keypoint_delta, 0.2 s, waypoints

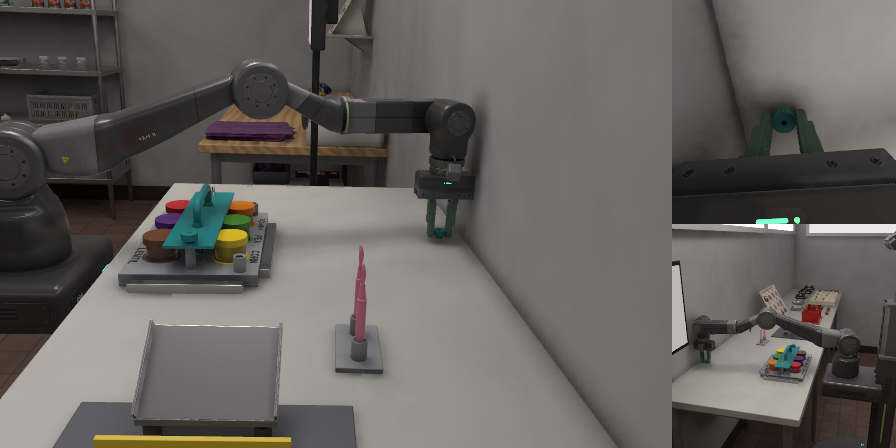R 225 388 1086, 0 100 0, -100 0 -6, 26. Base. Camera 1268, 1 33 94, 100 -4 0

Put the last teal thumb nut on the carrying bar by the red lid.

R490464501496500502505500498 B500500500
